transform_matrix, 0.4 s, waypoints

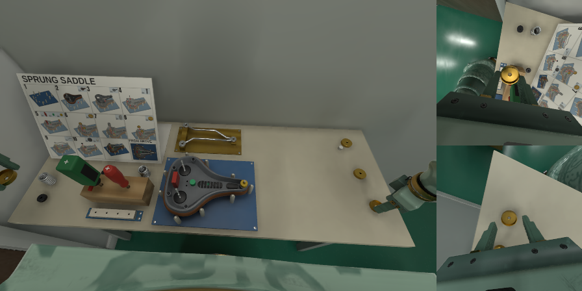R 330 -496 35, 0 1 -100, -57 82 0, 55. L 267 482 237, 1 0 -100, 100 1 1, 38. Base. Camera 122 5 616, 56 4 -83, 6 -100 0
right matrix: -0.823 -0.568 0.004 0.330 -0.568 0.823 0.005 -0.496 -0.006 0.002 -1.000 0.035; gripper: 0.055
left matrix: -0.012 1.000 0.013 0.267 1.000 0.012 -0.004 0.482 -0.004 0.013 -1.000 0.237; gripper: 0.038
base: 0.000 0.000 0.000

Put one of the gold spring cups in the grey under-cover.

right matrix: -0.823 -0.568 0.004 0.330 -0.568 0.823 0.003 -0.498 -0.005 0.000 -1.000 0.034
left matrix: -0.019 1.000 0.005 0.291 1.000 0.019 -0.005 0.405 -0.005 0.005 -1.000 0.261; gripper: 0.032
